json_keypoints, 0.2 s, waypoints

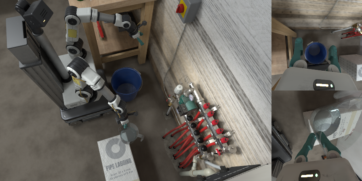R 241 -462 540, 2 -35 -94, 16 -93 35, 4. L 523 54 705, 54 -15 -83, -26 -97 0, 72. Camera 174 -757 1705, 17 40 -90, 95 -31 4
{"right": {"points": [238.3, -420.1, 652.3, 239.4, -450.4, 535.6, 243.1, -472.7, 543.9]}, "left": {"points": [458.1, 71.9, 804.6, 511.0, 9.8, 705.3, 535.0, 98.6, 705.2]}}

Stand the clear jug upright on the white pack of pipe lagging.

{"right": {"points": [151.3, -503.2, 654.0, 148.3, -538.4, 538.9, 148.9, -557.2, 546.4]}, "left": {"points": [458.5, 72.1, 804.9, 511.5, 10.3, 705.4, 534.7, 99.3, 705.0]}}
